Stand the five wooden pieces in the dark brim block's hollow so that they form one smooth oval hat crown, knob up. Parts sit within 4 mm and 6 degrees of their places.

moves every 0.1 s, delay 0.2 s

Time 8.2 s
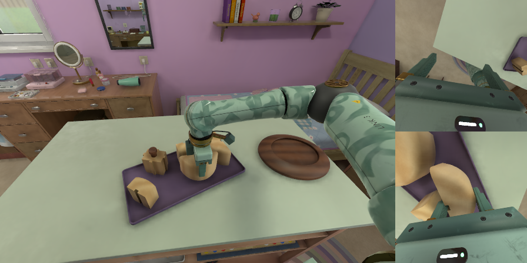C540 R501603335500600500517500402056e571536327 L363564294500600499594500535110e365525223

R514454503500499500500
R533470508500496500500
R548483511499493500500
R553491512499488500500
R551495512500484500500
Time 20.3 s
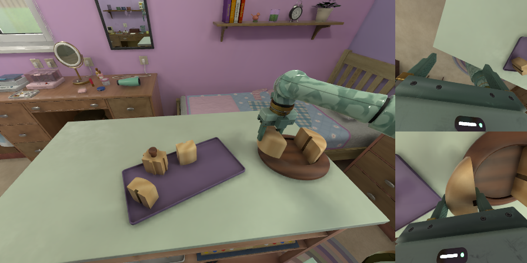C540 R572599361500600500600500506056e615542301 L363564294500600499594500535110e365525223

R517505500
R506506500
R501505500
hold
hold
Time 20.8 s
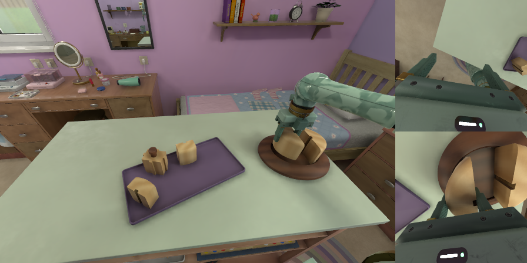C540 R584602362500600500600500502056e617542298 L363564294500600499594500535110e365525223

hold
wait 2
R500504499501500499500
R500509499
R500510499
R500509500
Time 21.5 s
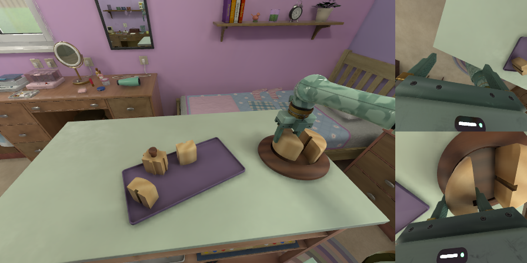C540 R584604362501600500600499502056e617543298 L363564294500600499594500535110e365525223

R500508499
R500506499
hold
hold
R500501500500500500518
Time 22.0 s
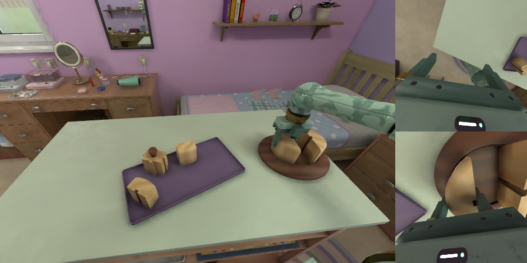C540 R584608361501600500600499502056e617544298 L363564294500600499594500535110e365525223

hold
hold
hold
hold
hold
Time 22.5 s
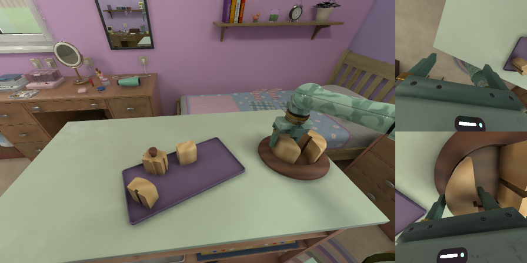C540 R584608362501600500600499503074e617544299 L363564294500600499594500535110e365525223

R500498499
R500492499
R500484500
R500472500
R497463499
R484463498500501500500
R469470498500503500500e491491512
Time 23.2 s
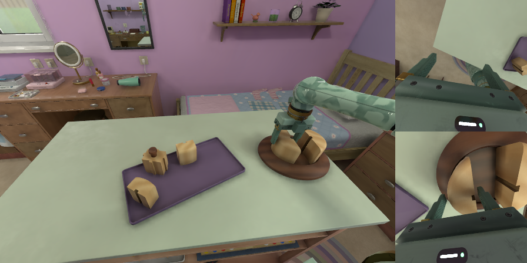C540 R584599362501600500600499502074e617541298 L363564294500600499594500535110e365525223

R457480497500508500500
R451489497500513500500
R453495496499516500500
R457497497499518500500
R459498497500519500500
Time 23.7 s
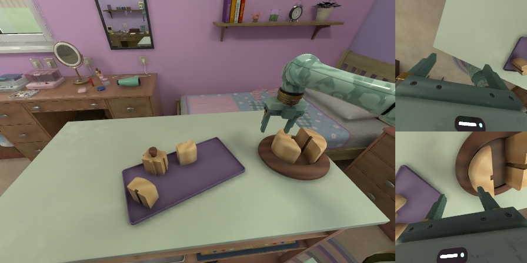C540 R564588360501600501599499488074e610539307 L363564294500600499594500535110e365525223

R459499496500518500500
R459499496500518501500
R458499497500518501500
R459499497500518500500
R459499497500518500500
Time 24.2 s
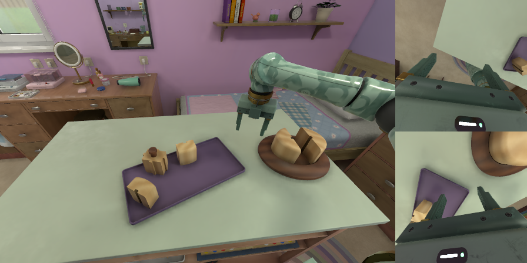C540 R542587359501600501590499456074e597537317 L363564294500600499594500535110e365525223

R459500497500518501500
R460501497500518501500
R460502496500518500500
R459502496500518500500
R458503497500518501500
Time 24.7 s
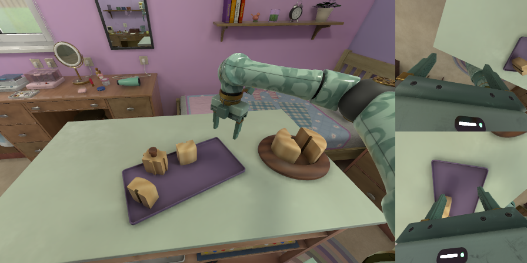C540 R520588358501600500570499428074e581535325 L363564294500600499594500535110e365525223

R458504497501518501500
R457508496501516500500
R457512496500513500500
R466514497500508501500
R478515498500504501500
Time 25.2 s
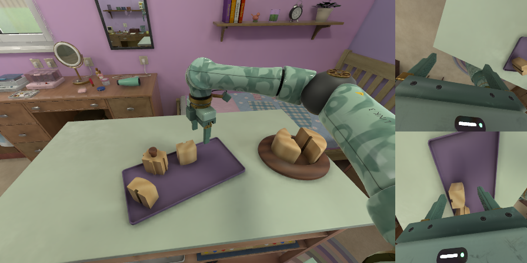C540 R497591356502600500544500410074e560534329 L363564294500600499594500535110e365525223

R490512499
R497508500
R500503500
hold
hold
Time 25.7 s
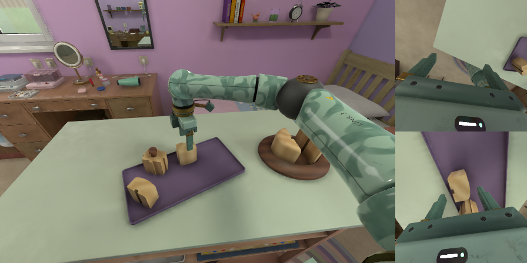C540 R488597356501600500538500408074e554537329 L363564294500600499594500535110e365525223

hold
R500500499
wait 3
R500506500
R500514500
R501524500
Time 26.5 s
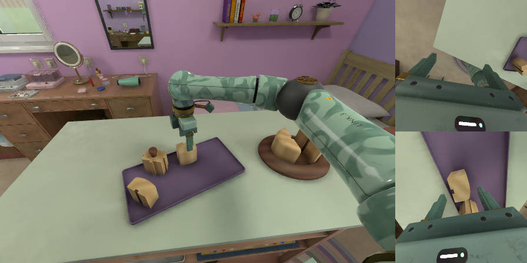C540 R488597356501600500538500408074e554538329 L363564294500600499594500535110e365525223

R501528500501501500500e497513500
R501526500
R500519500
R500513500500500500500
R500507500
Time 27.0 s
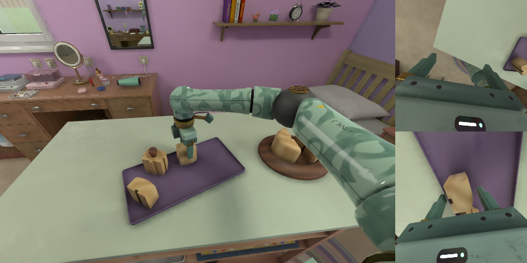C540 R488610356501600501538500407074e553545329 L363564294500600499594500535110e365525223

hold
hold
hold
R500499499500500500460
R500499499500500500460
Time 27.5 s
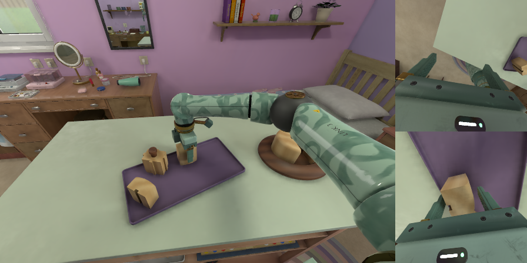C540 R488613356501600501538500407074e553546329 L363564294500600499594500535110e365525223

R501500500500500500460
R501500500500500500490
R501500500500500500490
R500500499500500500490
R500496499
R500489499
R502477500
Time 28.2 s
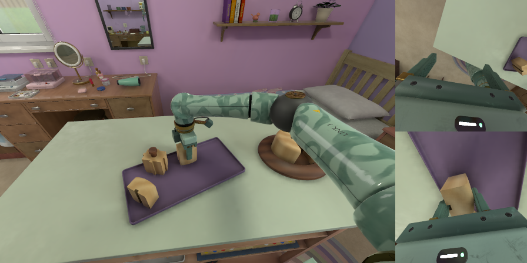C540 R488613356501600500538500407049e553546329 L363564294500600499594500535110e365525223

R505466499
R512459499500501500500
R523458499500502500500
R534462499500503500500
R543468498499504500500
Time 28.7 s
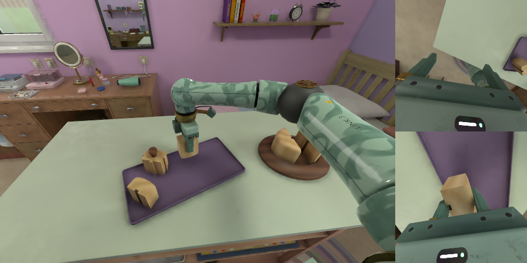C540 R492598356501600501537500407049e560536329 L363564294500600499594500535110e366525223

R548476497499505500500
R551482497499506499500
R553486497500506499500
R553490496500506500500
R554493497499506500500
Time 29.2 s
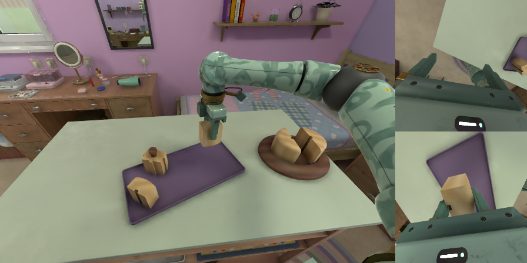C540 R516584355501600501528500404049e583529323 L363564294500600499594500535110e365525223

R554496497499506499500
R554498497500505499500
R554499497500505499500
R555499496499506500500
R554499496499506500500
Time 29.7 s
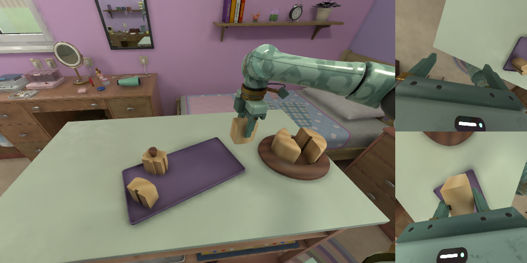C540 R544582353501600501518500402049e605530311 L363564294500600499594500535110e365525223

R553500497500506499500
R553500497500506499500
R554499497500506499500
R554499497500505500500
R553500497500504500500
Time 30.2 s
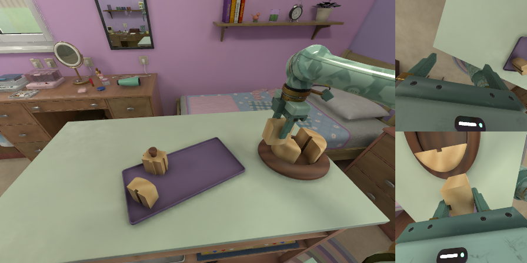C540 R572582351501600500508500400049e619534295 L363564294500600499594500535110e365525223

R550500497
R541501497500501499500
R528504498500501499500
R515506499
R505506499
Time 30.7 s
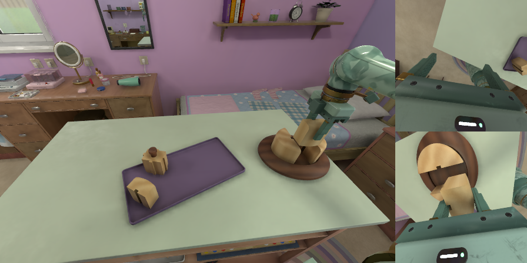C540 R597582350501600499502499400049e626536284 L363564294500600499594500535110e365525223

R501504499
hold
hold
hold
hold
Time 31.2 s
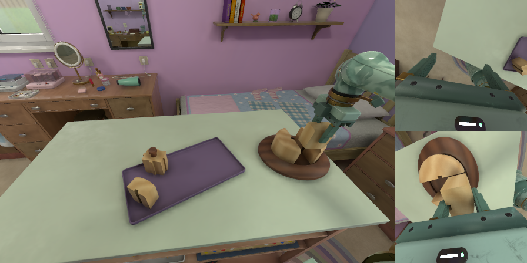C540 R600585349501600499502499400049e626537283 L363564294500600499594500535110e365525223

hold
R499504500
R498509499
R498511499
R500512499500499500500
R500515500
R500518500
R500523499
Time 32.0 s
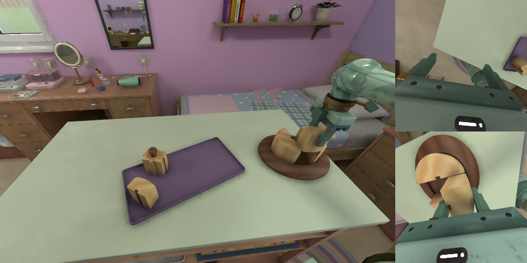C540 R599590349501600499503499400049e626537283 L363564294500600499594500535110e365525223

R500526499
R500525499
R500521500
R500515500
R500511499
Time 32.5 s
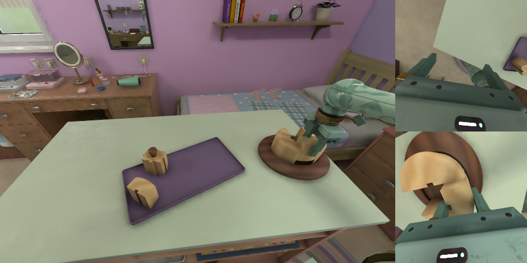C540 R599603349501600499503499400049e626538284 L363564294500600499594500535110e365525223

R500507499
R500505500
R500503500
hold
hold
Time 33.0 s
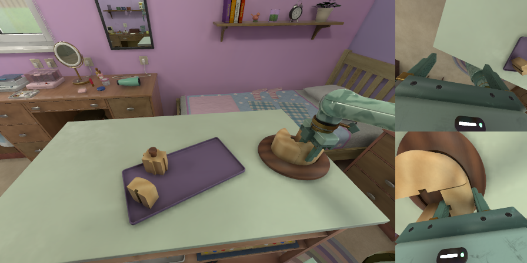C540 R599608349501600499503499400049e626539285 L363564294500600499594500535110e365525223

hold
R500500500
hold
hold
hold
R500499500
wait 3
R500500499500500500525
hold
hold
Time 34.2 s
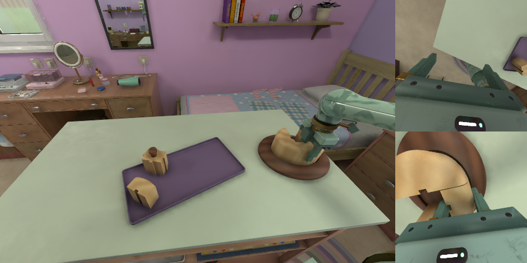C540 R599608349501600499503499400049e626539284 L363564294500600499594500535110e365525223

hold
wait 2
R500498500
R500492500
R500484500
R500473499
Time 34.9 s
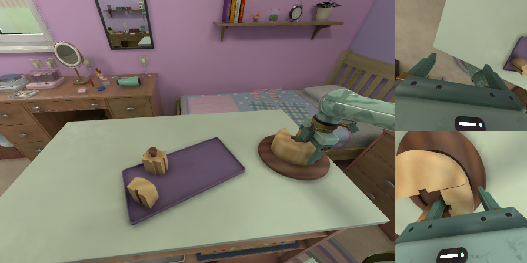C540 R599607349501600499503499400074e626539284 L363564294500600499594500535110e365525223

R497465498
R484465496
R469472493
R458482490500502500500
R451490488500503500500
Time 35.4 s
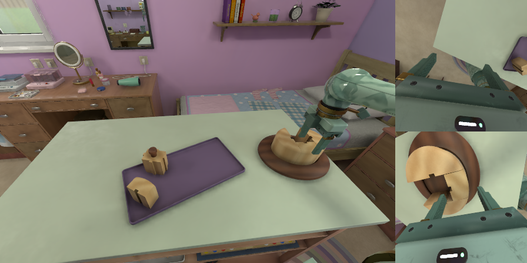C540 R593591348501600500503500400074e626537284 L363564294500600499594500535110e365525223

R449495487499504500500
R448497487499504500500
R448498487500505501500
R449498486500506501500e483494525
R448498486499506501500e477493529
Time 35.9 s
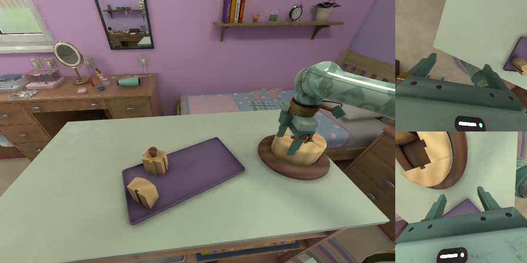C540 R566588341502600500495500400074e620536295 L363564294500600499594500535110e365525223

R449498487500506500500
R449499487500506500500
R448499487500507501500
R448499487500507501500
R449500487500506501500
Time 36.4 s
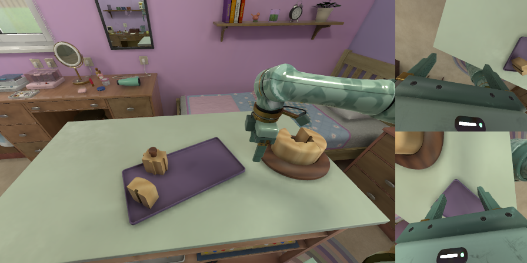C540 R538587335502600500484501401074e605533311 L363564294500600499594500535110e365524223

R449500487499506501500
R448500487500506501500
R449500487500506501500
R449501487500506501500
R449501487500506501500
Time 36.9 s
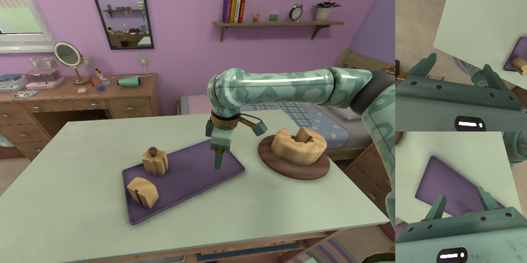C540 R511588328502600500472501404074e581529324 L363564294500600499594500535110e365524223

R449502487500506501500
R448503487500506501500
R448504488500506500500
R449505488500506500500
R450506488501505501500
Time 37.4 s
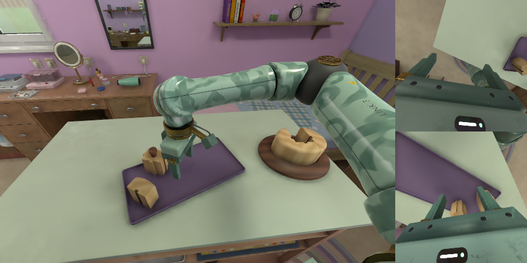C540 R483589321502600500462501408074e553527328 L363564294500600499594500535110e365524223

R453508488501503502500
R457511490500502501500
R468512493
R479512495
R490510498
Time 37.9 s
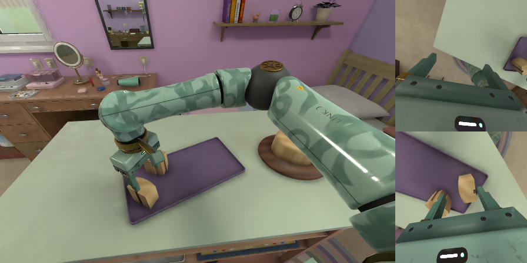C540 R460594316502600500456501410074e529530324 L363564294500600499594500535110e366525223

R497507500
hold
hold
R500500500
hold
